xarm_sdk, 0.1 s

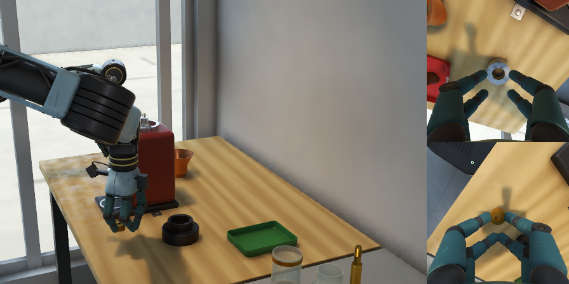R 401 -189 54, 0 0 -100, 83 56 0, 17, tips 19 -17 130, 19 17 130, -19 6 127, -19 -6 127. L 556 184 78, 0 -1 -100, -96 -28 0, 33, tips 19 25 131, 19 -24 131, -19 -24 131, -19 24 131. Base. Camera -90 -1253 642, 53 78 -33, 83 -56 1
right.set_servo_cartesian([400.7, -189.2, 54.0, 179.9, -0.1, 124.0])
right.set_gripper_position(131)
right.move_thumb(18.6, -16.6, 130.2)
right.move_index(18.6, 16.8, 130.5)
right.move_middle(-18.6, 5.6, 127.0)
right.move_ring(-18.6, -5.7, 126.9)
left.set_servo_cartesian([555.8, 183.9, 78.1, 179.8, -0.3, -73.8])
left.set_gripper_position(249)
left.move_thumb(18.6, 24.6, 131.3)
left.move_index(18.6, -24.3, 130.9)
left.move_middle(-18.6, -24.3, 131.0)
left.move_ring(-18.6, 24.5, 131.2)
base.move(0.0, 0.0, 0.0)

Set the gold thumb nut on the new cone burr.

right.set_servo_cartesian([423.0, -177.8, 110.3, 180.0, -0.1, 123.6])
right.set_gripper_position(21)
right.move_thumb(18.6, -2.3, 124.6)
right.move_index(18.6, -6.0, 120.6)
right.move_middle(-18.6, -4.7, 121.4)
right.move_ring(-18.6, 4.9, 121.2)
left.set_servo_cartesian([555.9, 184.1, 78.0, 179.8, -0.3, -73.8])
left.set_gripper_position(250)
left.move_thumb(18.6, 24.7, 131.4)
left.move_index(18.6, -23.8, 131.2)
left.move_middle(-18.6, -24.4, 130.9)
left.move_ring(-18.6, 25.1, 131.2)
base.move(0.0, 0.1, 0.0)
